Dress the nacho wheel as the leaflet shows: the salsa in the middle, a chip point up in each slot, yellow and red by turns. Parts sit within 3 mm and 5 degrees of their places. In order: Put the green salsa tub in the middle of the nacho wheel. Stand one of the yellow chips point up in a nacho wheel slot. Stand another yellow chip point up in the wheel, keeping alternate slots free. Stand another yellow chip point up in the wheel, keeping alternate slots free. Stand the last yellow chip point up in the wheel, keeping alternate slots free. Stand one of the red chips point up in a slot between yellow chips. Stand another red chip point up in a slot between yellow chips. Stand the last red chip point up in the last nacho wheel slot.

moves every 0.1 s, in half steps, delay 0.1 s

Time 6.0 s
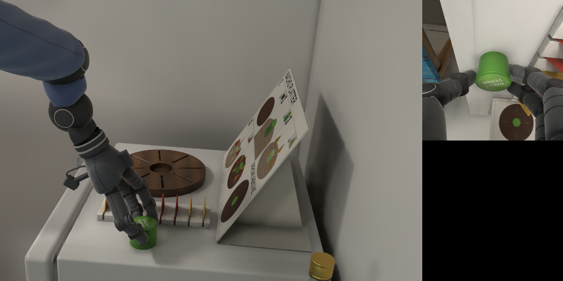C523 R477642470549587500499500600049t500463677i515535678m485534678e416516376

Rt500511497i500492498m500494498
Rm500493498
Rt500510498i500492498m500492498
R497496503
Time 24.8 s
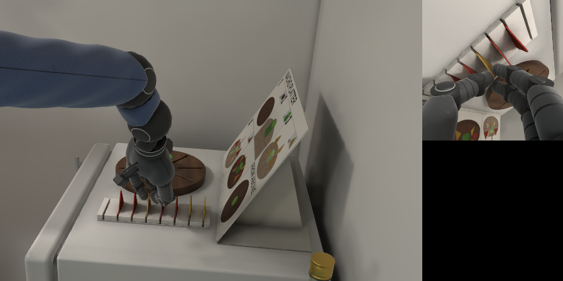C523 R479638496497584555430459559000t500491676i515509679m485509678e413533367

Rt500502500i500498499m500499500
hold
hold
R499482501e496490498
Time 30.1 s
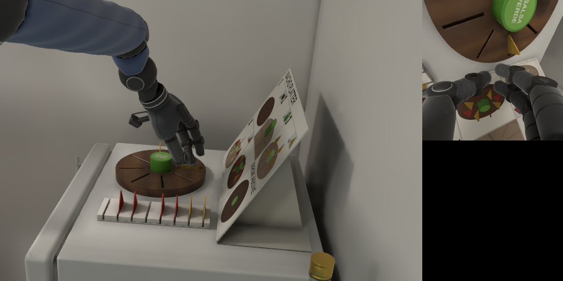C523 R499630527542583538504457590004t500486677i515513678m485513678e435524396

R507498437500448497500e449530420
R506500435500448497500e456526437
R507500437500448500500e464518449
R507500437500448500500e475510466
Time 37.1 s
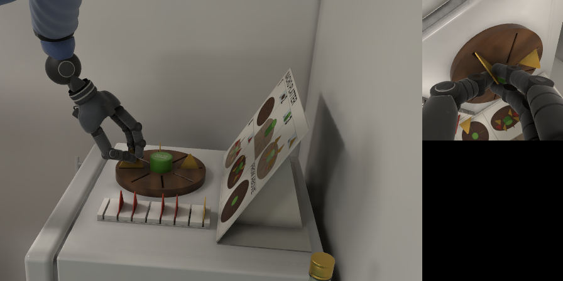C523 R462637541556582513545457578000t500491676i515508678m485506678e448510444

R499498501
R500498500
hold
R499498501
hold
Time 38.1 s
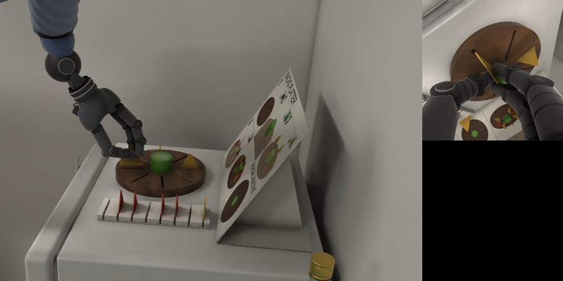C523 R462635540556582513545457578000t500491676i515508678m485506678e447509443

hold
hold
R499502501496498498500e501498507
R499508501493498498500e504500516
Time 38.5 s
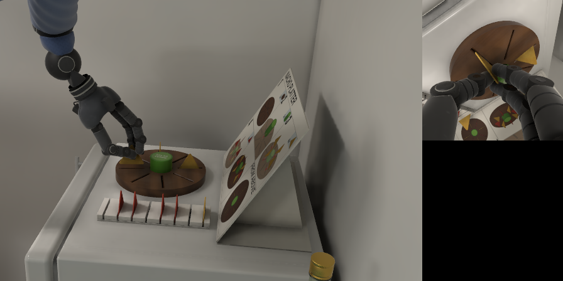C523 R462634540556582513545457578000t500491676i515508678m485506678e447509443

R498510504e505508509
R500512503e506512500
R499512501
R497512500
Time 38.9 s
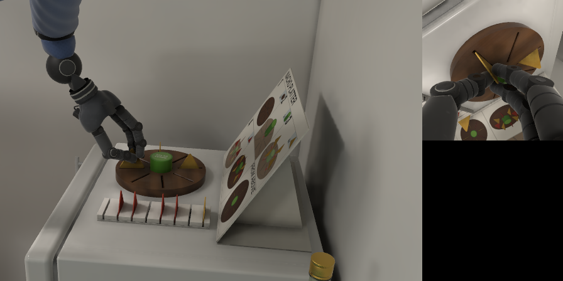C523 R462637540556582511544459580000t500491676i515508678m485506678e448509446

R497512503
R497510503
hold
R499500501
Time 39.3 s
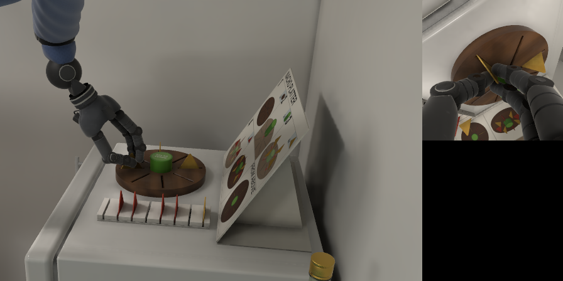C523 R462640540556582511544459580000t500491676i515508678m485506678e449511447

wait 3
R497500503i500499500
R497498503t500499500i500501500m500501500
R499492501
R499472501500498500500t500498500i500502500m500502500
R501454499500496500500t500497500i500504500m500504500e480472467
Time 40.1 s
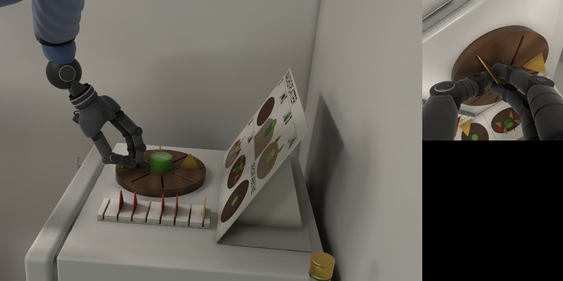C523 R462640540556582511544459580000t500490676i515508678m485507678e449511447

R513450485500484500500t500497500e468470423
R527456473500472500500m500504500e465494372
R534464463501468501500e464526344
R539476459501466501500t500499500e462550340
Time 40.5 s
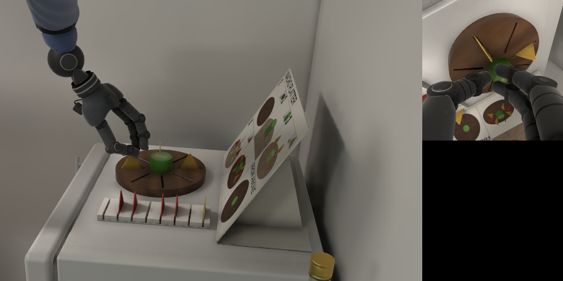C523 R466629536554582519532459585002t500487676i515512678m485511678e441507424

R542484459500464500500e459560345
R543486458501464499500e453564353
R549490453503460500500e443568357
R554494446501456501500
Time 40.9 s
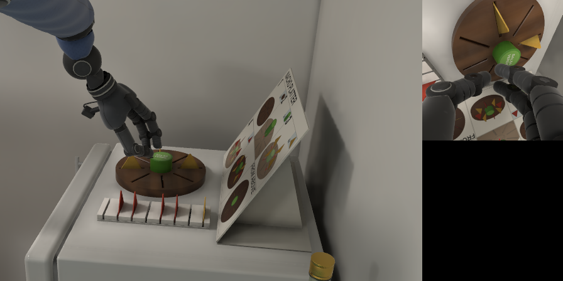C523 R475626528548582531512459591003t500486676i515512678m485512678e434515401

R562496438503450500500
R570498434503446500500
R574502427503444500500e452546430
R574506430503444500500e471528459
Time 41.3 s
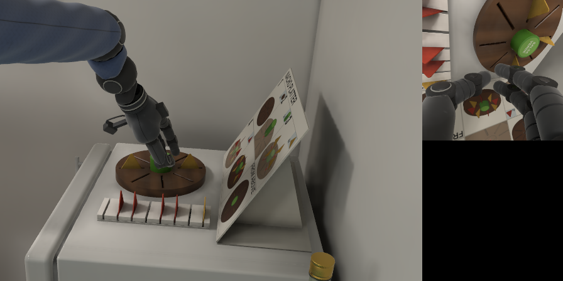C523 R488626515533582546479459589004t500486676i515512678m485512678e422528377

R572506434503444500500
R568510435500442500500
R556512446500448500500
R540512464500460500500
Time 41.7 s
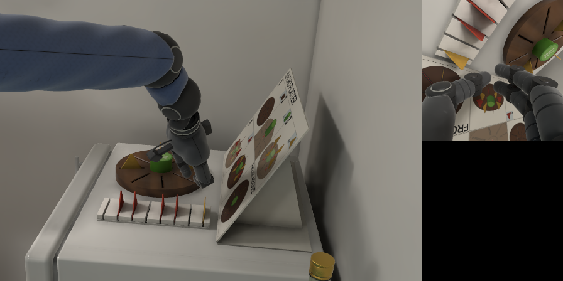C523 R503628500510582557444457571004t500486676i515512678m485512678e419532373

R522508483500474500500
R506502495
R499498501499498499500
hold
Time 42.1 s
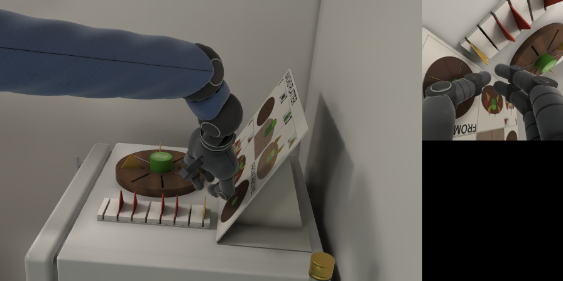C523 R509630494497581558430457557004t500486676i515512678m485512678e423532377

hold
hold
R499512501e504504504
R499524501
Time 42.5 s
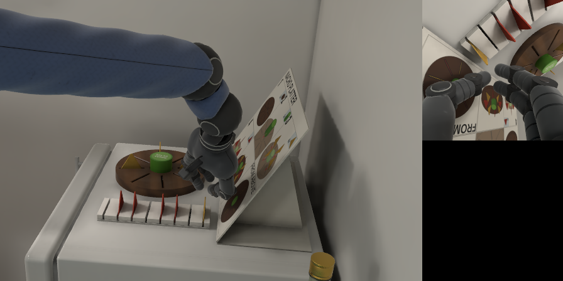C523 R509630494498581558430457557004t500486676i515512678m485512678e423532377

R499524501
R499516501
R499512501
R499512501t500504500i500496500m500497500
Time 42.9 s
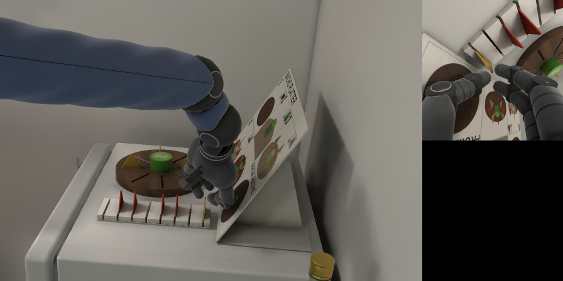C523 R509635494498581558430457557004t500486676i515512678m485512678e424533378

R497508503m500496500
R497504503t500505500i500495500m500496500
Rt500501500i500499500m500499500
R499498501t500502500i500499500m500499500
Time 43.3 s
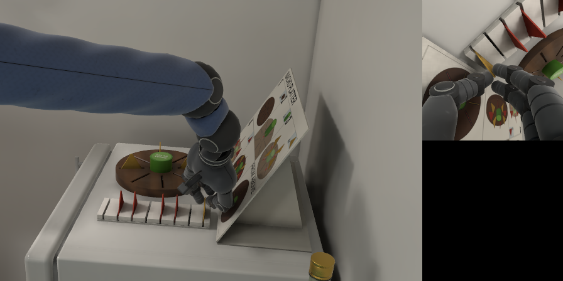C523 R509638494498581558430457557000t500490676i515508678m485509678e425535378

Ri500498499
Rt500502499
Rm500499499
Rm500499500
R499496501
R499482501
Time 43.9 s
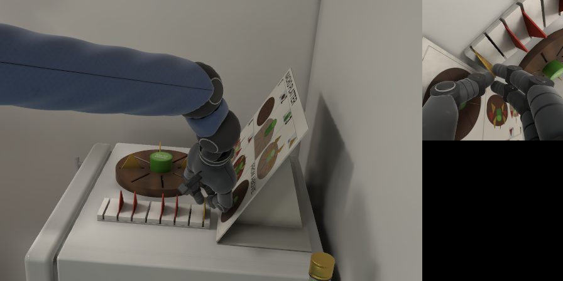C523 R509638494498581558430457557000t500491676i515508678m485508677e425535378

R497468503
R494458508
R488456516500498500500
R471462537499494501500e505478514
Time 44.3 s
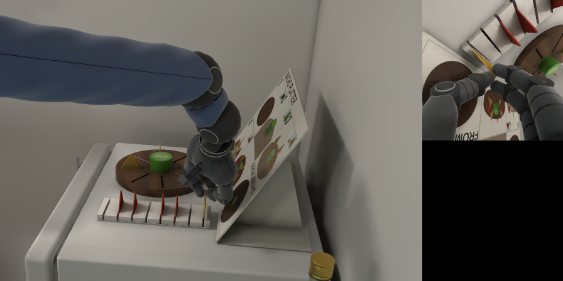C523 R509631495498581558430457557000t500491676i515508678m485507678e423532377

R455470557500490503500e510478520
R444476572500490503500
R441484575501490501500
R440492576501490501500
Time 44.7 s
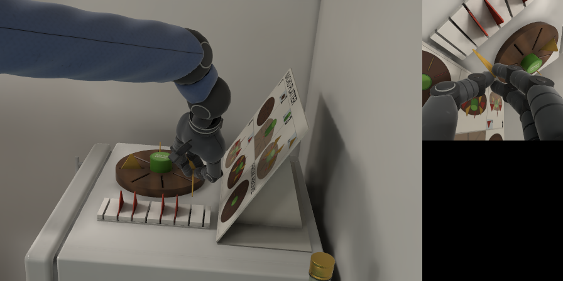C523 R500626506494581558427457553000t500491676i515508678m485507678e425528381

R440500576500490503500t500501500
R446512571500490503500e526508528
R455520557501490501500e523510525
R471522537501492501500e518514516
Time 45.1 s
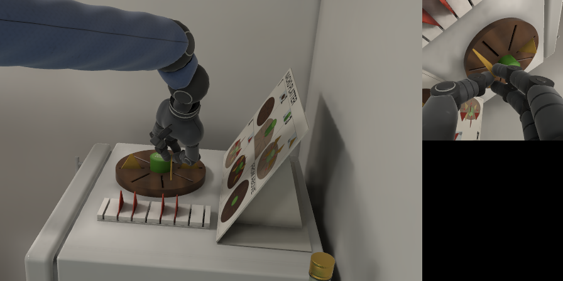C523 R488626521489581557424456548000t500491676i515508678m485507678e430528387

R485522519501494501500e514516512
R493514507
R497504503
hold
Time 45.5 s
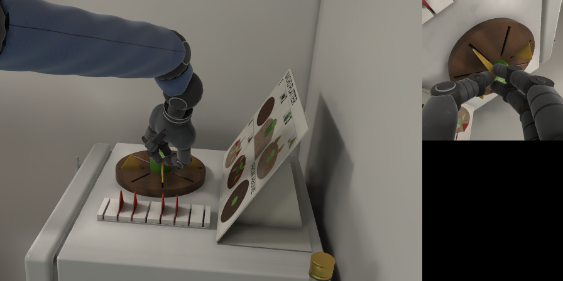C523 R484631526485581557423455544000t500491676i515508678m485507678e433530390

hold
R499502501500500497500
R499508501500502494500
R497510500
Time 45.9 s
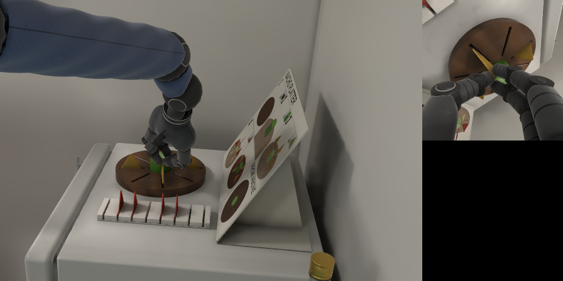C523 R484632526487581557422456544000t500491676i515508678m485507678e432531389

R496510501
R497512503
R500514503
R499512501
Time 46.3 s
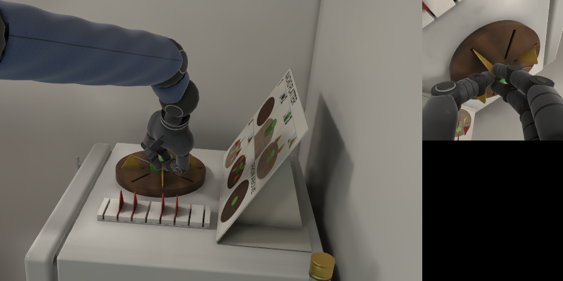C523 R484635526488581557422456545000t500491676i515508678m485507678e433532389

R497510503
R497504503
hold
hold
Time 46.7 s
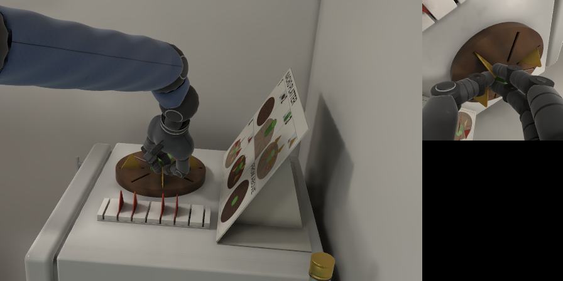C523 R484637526488581557422456545000t500491676i515508678m485507678e433534389

R499500501i500499500
Rt500501500i500499500
Rt500498500i500502500m500502500
R497494503t500496500i500503500m500503500
R497478503t500495500i500504500m500505500
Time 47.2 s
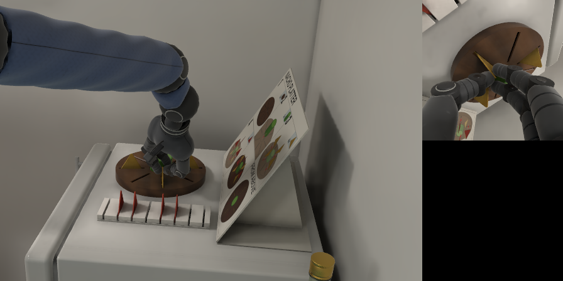C523 R484637526488581557422456545000t500490676i515510678m485509678e433534389

R497460500t500498500i500502500m500502500
R488456487497502500500t500498500i500501500m500502500e482476486
R477462472497506500500e470476470
R464472449497508500500e456486451
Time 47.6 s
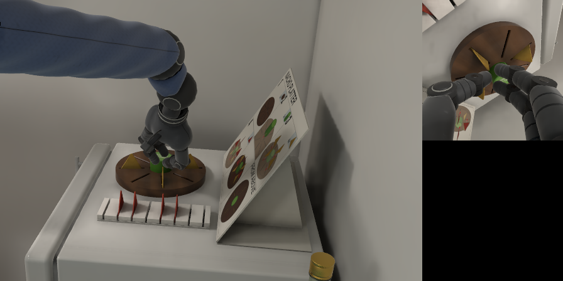C523 R482630524489581557422457546002t500487676i515512678m485511678e431530387

R451482431496508498500i500501500m500501500e442494434
R447490424496510498500e435500429
R447498424496510501500e435504432
R452504433496510501500e439506439
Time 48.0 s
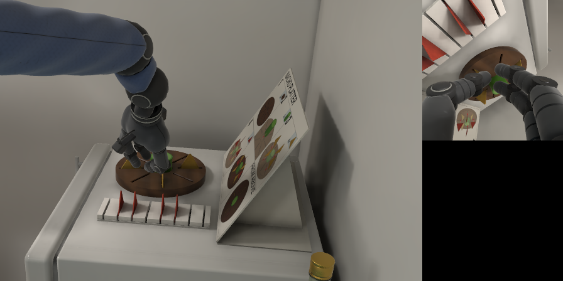C523 R472627509494583556426459553004t500486676i515513678m485512678e419527374

R459508443494508500500
R469510460494506500500
R481512476496506501500
R489508491
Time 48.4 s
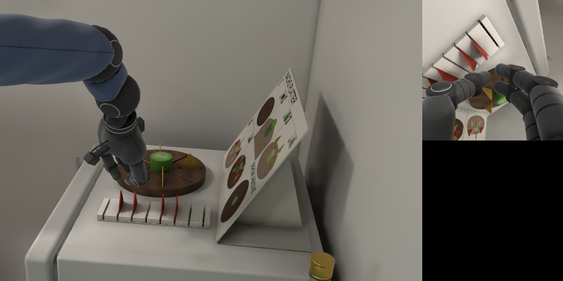C523 R465629497497584554429461559004t500486676i515513678m485512678e407529363

hold
hold
hold
hold
R499510501
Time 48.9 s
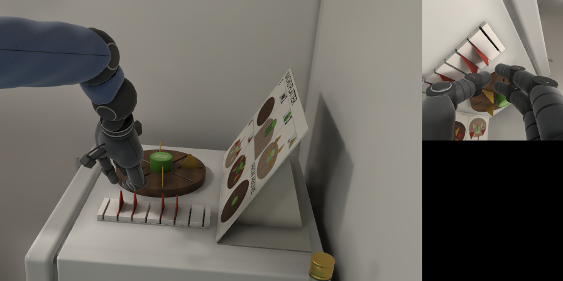C523 R464630496497585553430461559004t500486676i515513678m485512678e406529362

R499522501
R499524501
R499518501
R499514501
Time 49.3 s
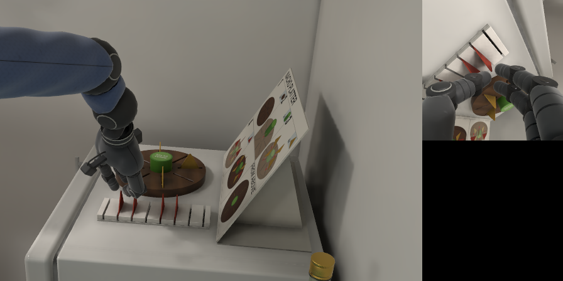C523 R464635496497585553430461559004t500486676i515513678m485512678e407532362

R499510501t500504500i500496500m500496500
R497506503i500495500
R497504503t500504500i500495500m500495500
Rt500501500i500498500m500499500
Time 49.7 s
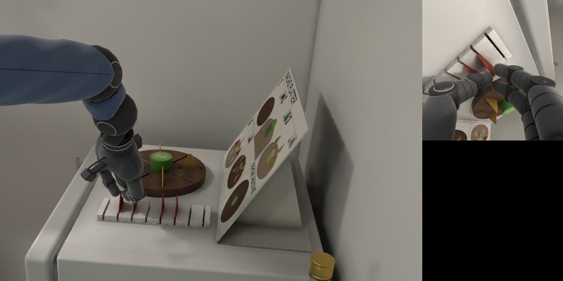C523 R464637496497585553430461559000t500490676i515509678m485509678e408533362

Rt500502499i500498499m500499499
hold
Rm500499500
Rt500501500
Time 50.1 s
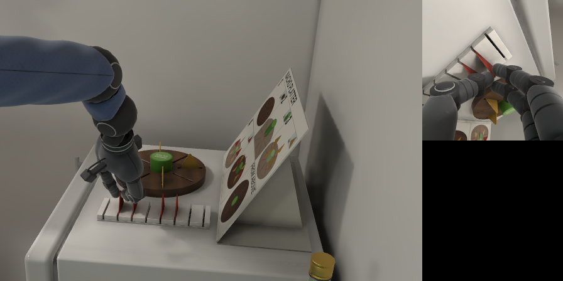C523 R464637496497585553430461559000t500491676i515508678m485508677e408534362

hold
hold
R499480501e493490498
R500458503e487478495
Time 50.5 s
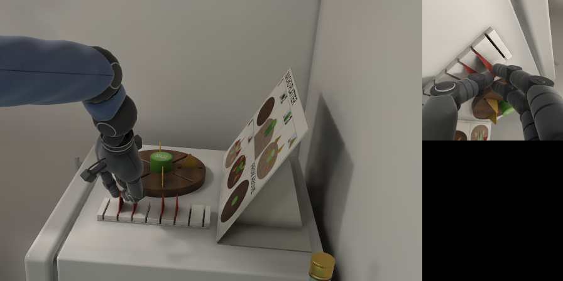C523 R464637496497585553430461559000t500491676i515508678m485507678e408534362

R500430508500504500500e485470498
R504410516500508500500e486464502
R513404535500514500500e498460515
R521412556499518501500e516458529
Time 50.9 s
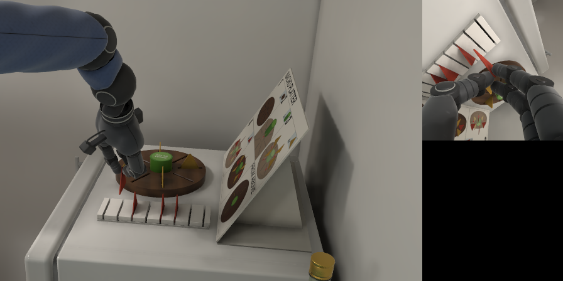C523 R465621498500585553433461563000t500491676i515508678m485507678e405526362

R530428575499520501500e535460547
R537442585501520501500e544468554
R538460592501520501500e552476563
R539474597500520500500e559482571
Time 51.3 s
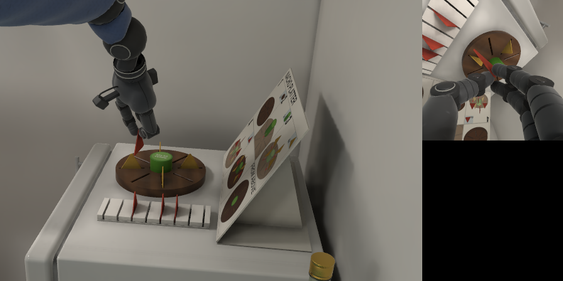C523 R473607515507585553443460572000t500491676i515508678m485507678e412517372

R539490600501520499500e562490577
R543502601501520499500e563496581
R541518598501520499500e563504584
R541530595501520499500
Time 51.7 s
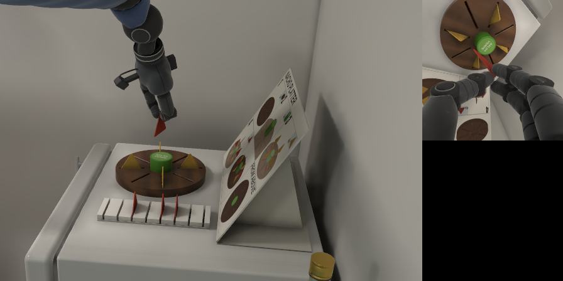C523 R483607539514585551457460580000t500491676i515508678m485507678e429513396

R537548588501520499500
R530564575501522499500
R523576558501522499500e547544557
R514578539501520499500e538544544
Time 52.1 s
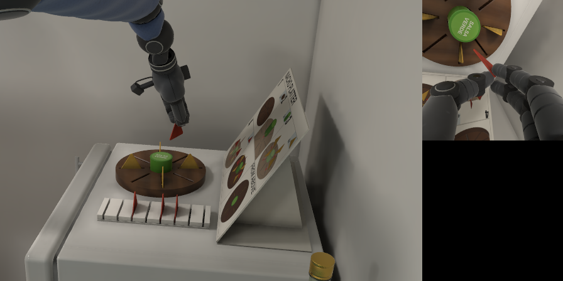C523 R490618554521585548468459585000t500491676i515508678m485507678e439517409

R505564520501516499500e526540525
R498546507501512499500e515530511
R497524500e507520502
Re503512497
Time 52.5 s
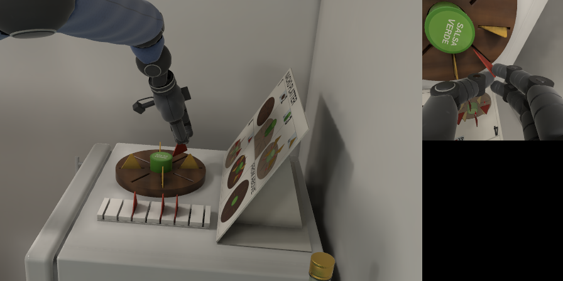C523 R492630558526585547478458588000t500491676i515508678m485507678e445524417

hold
hold
R497504503499502496500i500499500
R496508504497502494500
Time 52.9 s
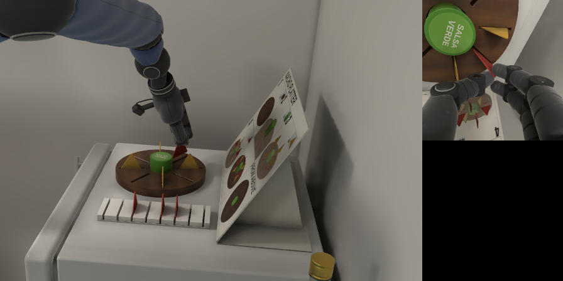C523 R492631558527584546477459588000t500491676i515508678m485507678e446525417

R496512504497500494500
R497512503
R497512500
R499512501
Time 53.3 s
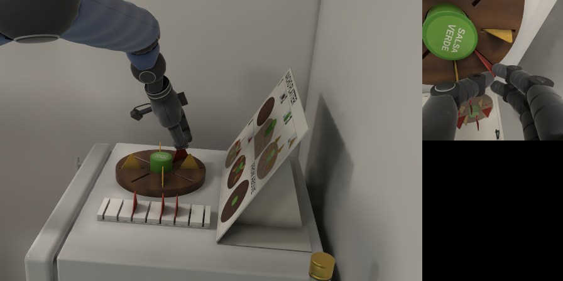C523 R492634558529584546476460589000t500491676i515508678m485507678e446526418

R497512503
R497510503
hold
R499500501
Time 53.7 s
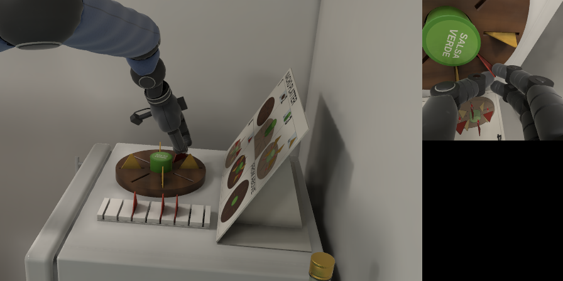C523 R492637558529584545476460589000t500491676i515508678m485507678e447528418

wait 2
R497500503
Rt500501500i500499500
Rt500498500i500502500m500502500
R499494501t500496500i500503500m500503500
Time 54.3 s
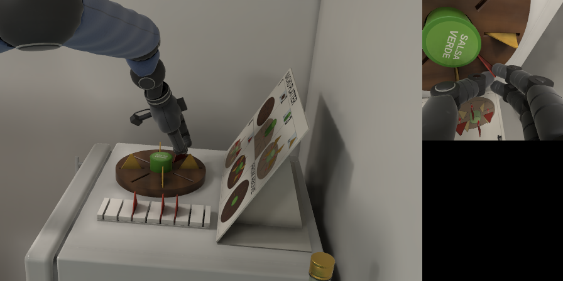C523 R491637558529584546476460589000t500491676i515508678m485507678e447528418

R499478501t500495500i500505500m500505500
R497462497t500498500i500503500m500503500e489480491
R490464477500494500500t500499500m500502500e479480465
R482472451500486500500t500499500e470494438
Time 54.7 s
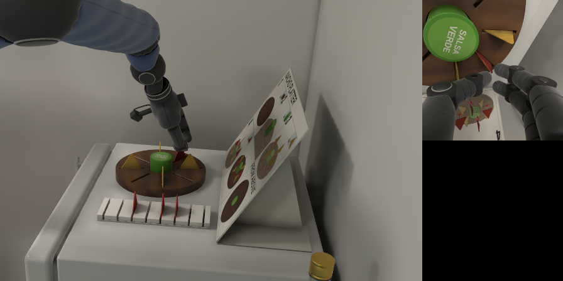C523 R491633557529584546477460589002t500487676i515512678m485511678e446526417

R477482424500478500500e459504413
R472488409499474501500e450508400
R468492405499474501500e444510397
R466494404499474501500e441510402
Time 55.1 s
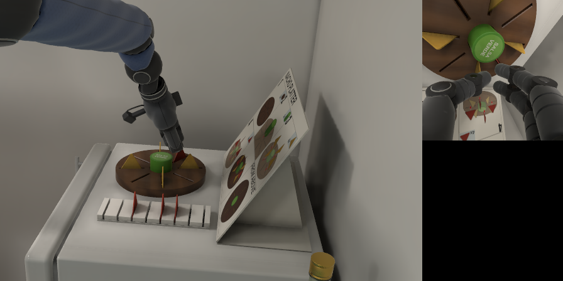C523 R487629542523584549464460584004t500486676i515513678m485512678e437524400

R466494404501474501500e436510409
R468496405501474501500
R469498404499472501500
R471500405499472501500e438512429
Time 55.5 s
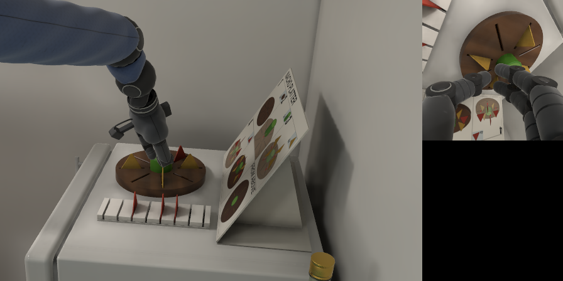C523 R479628521513584553448460576004t500486676i515513678m485512678e423526380

R472502412499474501500e443506441
R474504424499474501500e453506454
R480506445499478501500
R487508465499484501500
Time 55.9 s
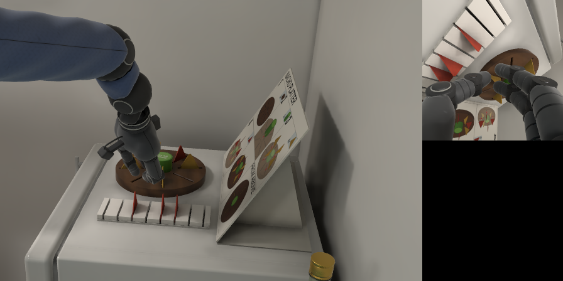C523 R473629501502584554434460564004t500486676i515513678m485512678e411528366

R495504483
R499502496499496501500
hold
R497498503
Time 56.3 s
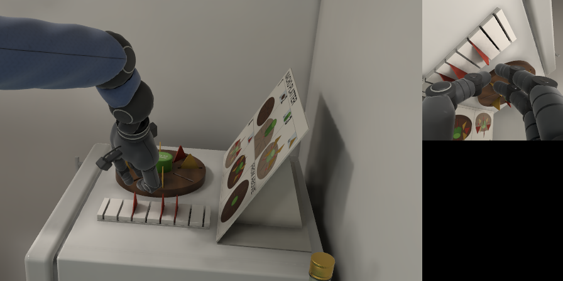C523 R472630496498584554430460559004t500486676i515513678m485512678e408529364

hold
hold
R497510503
R498522504
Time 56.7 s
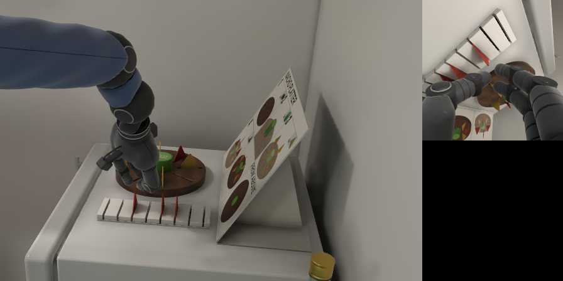C523 R472630496497584554430460559004t500486676i515513678m485512678e409528364

R500522503
R499516501
R497514500
R499512501t500503500i500495499m500497500
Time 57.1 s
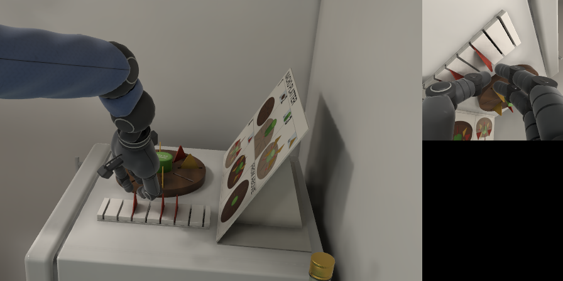C523 R472635496497584554430460559004t500486676i515513678m485512678e410531364

R497508503t500504500m500496500e501504499
R497504503t500504500i500495500m500496500
Rt500501500i500500501m500501500
Rt500501500i500499500m500499500
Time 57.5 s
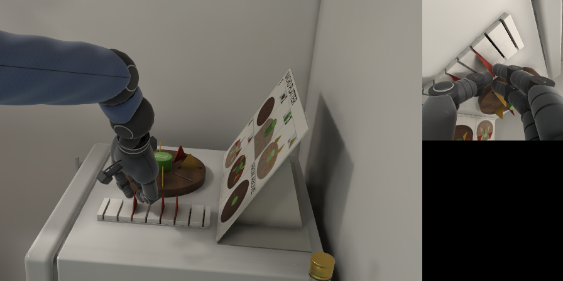C523 R472637496497584554430460559000t500490676i515508678m485509678e411532365

R499498501t500501500
hold
hold
R500482503t500501500i500498500m500499500
R498468504
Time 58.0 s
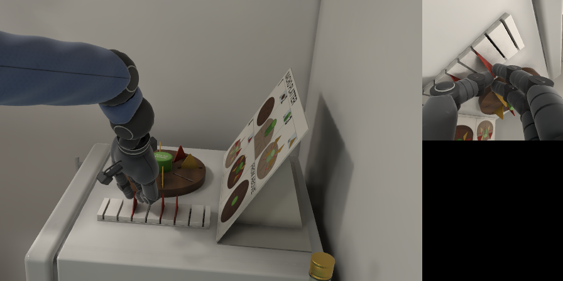C523 R472638496497584554430460559000t500491676i515508678m485508678e411532365

R497456511500496500500i500498499
R496452525500490500500t500502499i500498499m500499500e508472517
R496452552500480500500e531464543
R493456579499468501500e555462569
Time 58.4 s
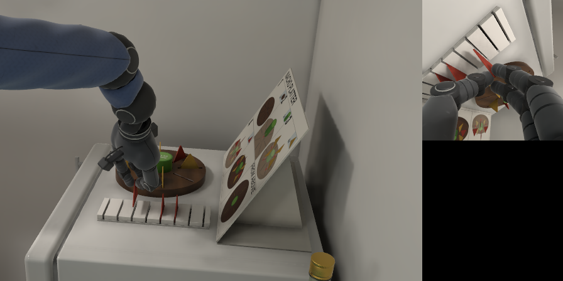C523 R471629498496584554428460557000t500491677i515507678m485507678e411527366

R493464593499464501500e565466584
R493468596500462500500e564468588
R490470596500462500500e563470596
R490476599500464500500e562474601
